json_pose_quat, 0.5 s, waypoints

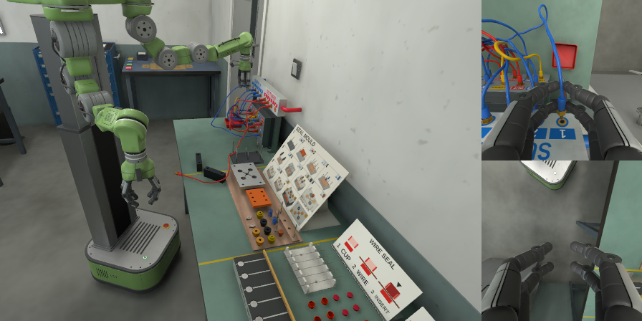R 405 -420 178, 0 0 -100, 82 57 0, 27, tips 18 -21 147, 18 21 146, -18 22 146, -18 -21 146. L 475 623 268, 0 1 -100, -50 87 1, 2, tips 18 8 148, 18 -10 148, -18 -11 147, -18 12 147. Base. Camera 836 -1011 756, -17 83 -52, 97 24 6
{"right": {"position": [0.405, -0.420, 0.178], "rotation": [0.001, -0.464, -0.886, 0.000], "gripper": 0.027, "thumb": [0.018, -0.021, 0.147], "index": [0.018, 0.021, 0.146], "middle": [-0.018, 0.022, 0.146], "ring": [-0.018, -0.021, 0.146]}, "left": {"position": [0.475, 0.623, 0.268], "rotation": [0.002, -0.257, 0.966, 0.004], "gripper": 0.002, "thumb": [0.018, 0.008, 0.148], "index": [0.018, -0.010, 0.148], "middle": [-0.018, -0.011, 0.147], "ring": [-0.018, 0.012, 0.147]}, "base": [0.000, 0.000, 0.000]}

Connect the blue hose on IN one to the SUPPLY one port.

{"right": {"rotation": [0.001, -0.467, -0.884, -0.003], "gripper": 0.026, "thumb": [0.018, -0.022, 0.147], "middle": [-0.018, 0.022, 0.147], "ring": [-0.018, -0.022, 0.147]}, "left": {"position": [0.481, 0.628, 0.262], "rotation": [0.020, -0.252, 0.968, 0.007], "gripper": 0.000, "thumb": [0.018, -0.009, 0.140], "index": [0.018, 0.013, 0.137], "middle": [-0.018, 0.008, 0.138], "ring": [-0.018, -0.008, 0.138]}, "base": [0.000, 0.000, 0.001]}
